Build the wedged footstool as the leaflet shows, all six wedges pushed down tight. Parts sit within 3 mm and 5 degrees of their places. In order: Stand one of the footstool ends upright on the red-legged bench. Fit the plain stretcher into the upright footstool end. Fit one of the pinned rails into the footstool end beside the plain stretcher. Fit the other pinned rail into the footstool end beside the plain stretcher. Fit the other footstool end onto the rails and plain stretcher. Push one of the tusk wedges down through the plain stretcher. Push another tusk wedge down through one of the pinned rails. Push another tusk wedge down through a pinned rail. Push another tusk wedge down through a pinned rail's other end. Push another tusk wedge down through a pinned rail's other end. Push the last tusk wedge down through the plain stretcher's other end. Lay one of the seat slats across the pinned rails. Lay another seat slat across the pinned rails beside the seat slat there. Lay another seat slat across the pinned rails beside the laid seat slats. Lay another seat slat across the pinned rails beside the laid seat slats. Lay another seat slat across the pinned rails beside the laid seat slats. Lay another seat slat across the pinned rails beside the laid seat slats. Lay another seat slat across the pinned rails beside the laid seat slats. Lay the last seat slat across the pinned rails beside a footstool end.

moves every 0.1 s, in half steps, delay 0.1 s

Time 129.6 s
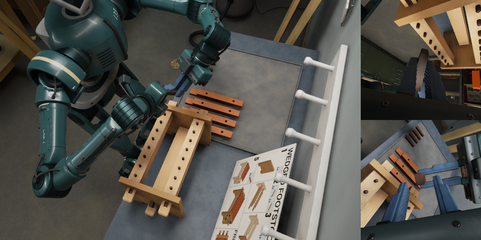C559 R475680379536561571557426535038e398686313 L483689385442575467550500414013e503677470

hold
hold
R504506504501504501500
R506510508501506501462
R503508506501506501500
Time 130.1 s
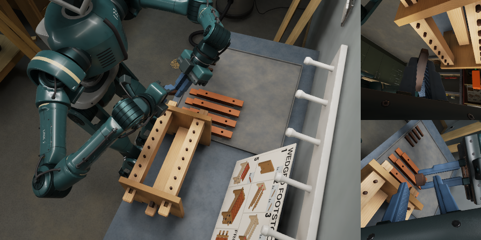C559 R476681380537561570558426533037e397686313 L483689385443575467550500414013e503677470

R501502501
hold
hold
hold
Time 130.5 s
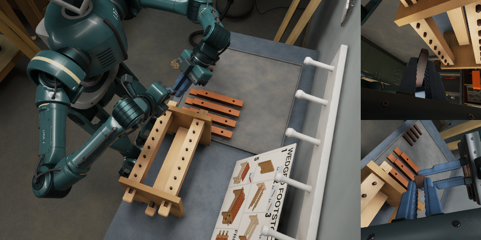C559 R476681381538560570559426531011e397686313 L483689385443575467550500414013e503677470

hold
hold
L500500500500500500517
hold
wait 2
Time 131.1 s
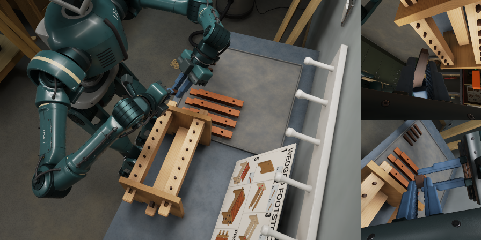C559 R476681381538560570559426531011e397686313 L483689385443575467550500414023e503677470

hold
hold
R491490494 L514504511
R473472482499500501500 L538514529500502497500
R464468462500506506500e459474493 L549528556500508492500
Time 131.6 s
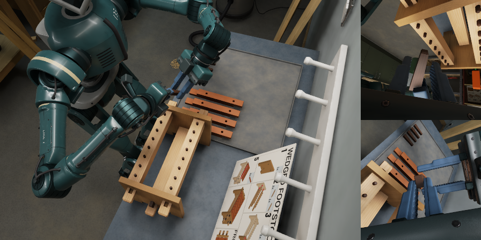C559 R476681380538560570559426531011e397686313 L484689385443575467550500414030e503678471

R468478438500514511500e445470493 L540542579501518484500
R479496418500522517500 L531550592501524479500
R489510405500528520500 L528554594500526477500
R496520401500532523500 L526554596501526479500
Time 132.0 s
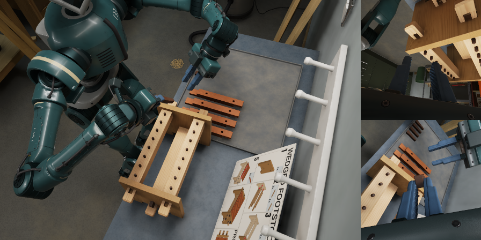C559 R469676366541564565569432524011e384680312 L492698403448582474538495408030e506682486

R496522398500532523500 L526554596503526477500
R495522400500532523500 L528552594503526477500e501506576
R495522400500532523500 L528552594503526477500e498490585
R495520400500532523500 L528550594503526477500e494488586
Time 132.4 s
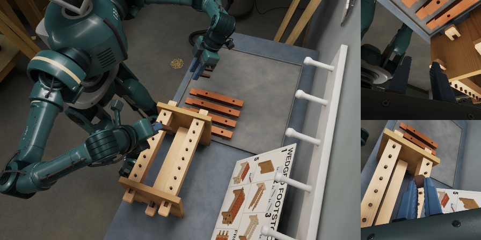C559 R468681344544570556583444505011e378678313 L497710423458589484519492402030e506684503

R493520401499530521500 L526550593503526477500e488498581
R493520401499530521500 L526552593503526477500
R493520401499530521500 L526552593503526477500
R493520401499530521500 L525558589503526477500
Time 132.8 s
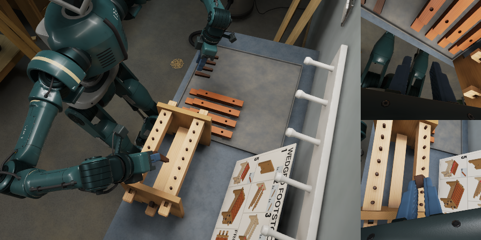C559 R467684326544576547589456489011e378678313 L502719441470595491501491400030e504684516

R491520401499530521500 L521568582501528476500
R494530412500528520500 L513580569501528476500
R497548432499522516500 L505588555503528475500
R502562460497516511500 L498590537503526477500
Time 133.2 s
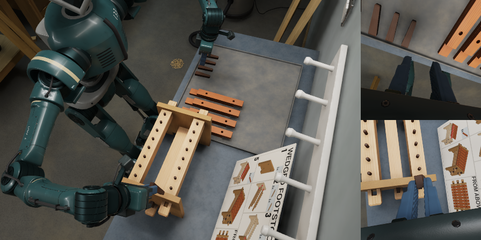C559 R465690304541583538590471467011e382679312 L506736460487599498477495403030e496689534

R506564489 L492580520500522480500
R506550506 L492558509500516486500
R503524506500500500500 L496528504
R501506501
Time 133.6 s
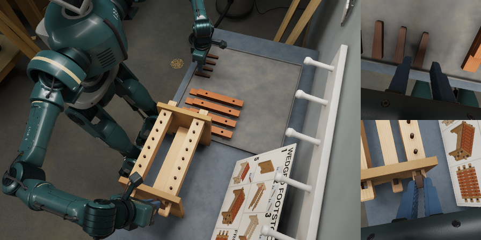C559 R466701301540585535589474463011e380680312 L504750464499600500463500407030e493692537

hold
hold
R506510514503498500500 L507516496
R509520525e490498502 L517534491
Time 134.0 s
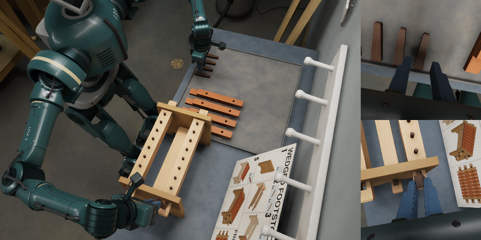C559 R466702302540585536589474463011e380680312 L505752464500600500463500407030e493693537

R507524521503500500500 L517540491
R501516507 L511536494
R496510501501500501500 L504532496
R496504501501498504500 L501528499
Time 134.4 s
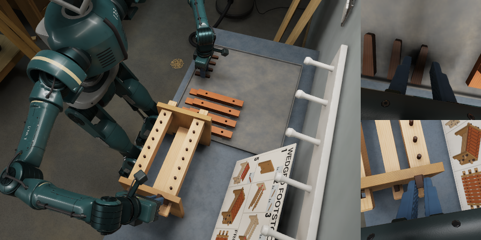C559 R467706305539584537589475463011e379680313 L507760463500600500463500407030e493696535

R503502500506498514500 L500516500501498499500
R510502496509498523500 L500506500
R513506496510498527500
R513506496510498527500
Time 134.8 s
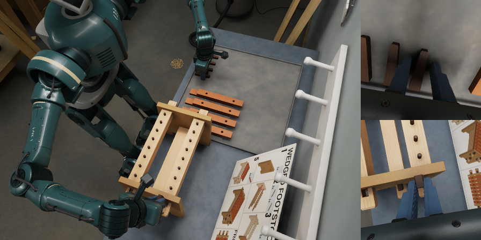C559 R469707305527587542592489463011e389682312 L507762463500600501464501407030e493697534

R511506497509498520500
R507508499504500513500
R504506499
hold
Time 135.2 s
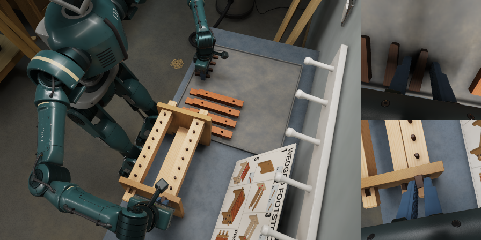C559 R470708304518587545593500463011e397683313 L507762463500600501463501407030e493697534

R501500501500500500500
hold
R500502500
R500520500
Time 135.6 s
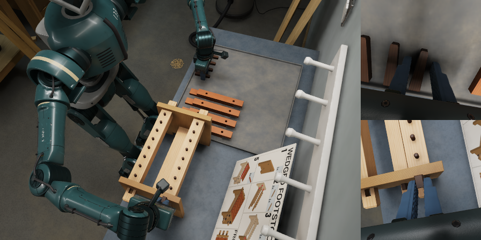C559 R470708304518587545593500464011e397683313 L507762463500600501463501407030e493697534

R501538501
R501540501
R500532500
R501524501
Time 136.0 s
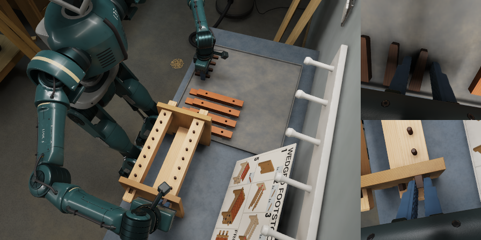C559 R471716304518587545593500464011e396685313 L507762463500600501464501407030e493697534

R500518503
R501510501
hold
hold
R500500500500500500500
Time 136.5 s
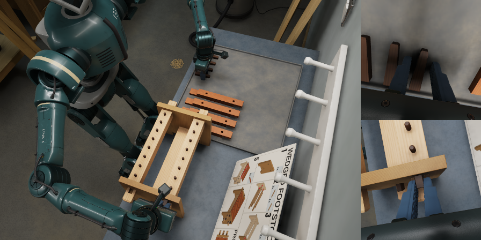C559 R471717304518587545593500464011e396686313 L507762463500600501464501407030e493697534

hold
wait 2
R500500500500500500515 L500500500500500500470
hold
hold
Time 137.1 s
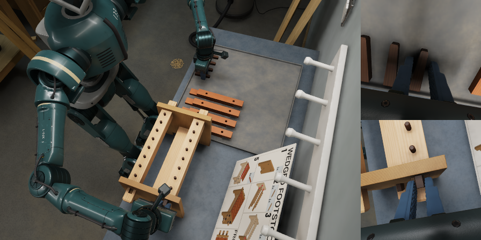C559 R471717304518587545593500464023e396686313 L507762463500600501464501407016e493697534

hold
hold
hold
L500488500
L500458497
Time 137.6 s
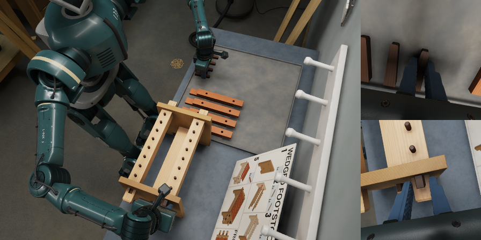C559 R471717304518587545593500464026e396686313 L507762463500600501464501407013e493697534

R499490496 L496430487500498503500
R494466483 L488422463500492508500
R490440476 L481424439500486514500
R490414479501498499500 L475430422500482517500
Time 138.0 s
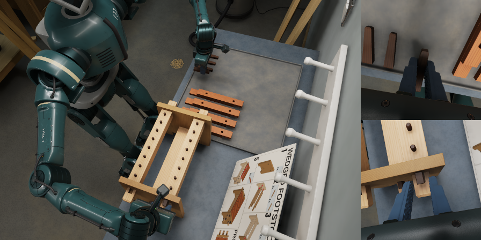C559 R469711301518587545593499463026e397684313 L505746456495600500469499405013e497694528

R494408503500490492500 L471436413499480518500
R502424549498478479500 L471440410499478518500
R506444588500470469500 L471438410497478520500e525484415
R508456606501466465500 L471436410497478520500
